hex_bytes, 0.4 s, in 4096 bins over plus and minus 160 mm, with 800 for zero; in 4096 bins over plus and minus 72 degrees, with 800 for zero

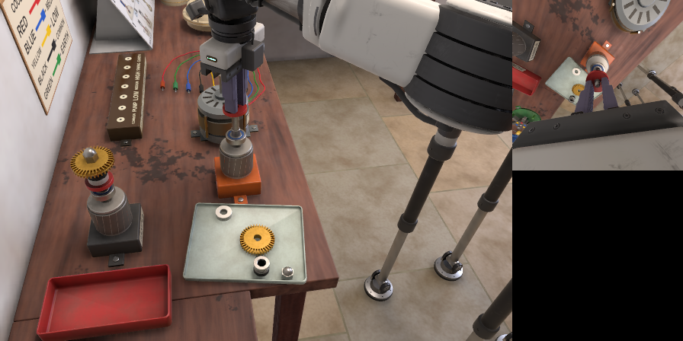R -31 412 590, 1 100 0, 52 0 86, 16. Camera 609, 1 70 72, 100 -1 0

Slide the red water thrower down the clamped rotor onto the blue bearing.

8067FC864800800800DA0
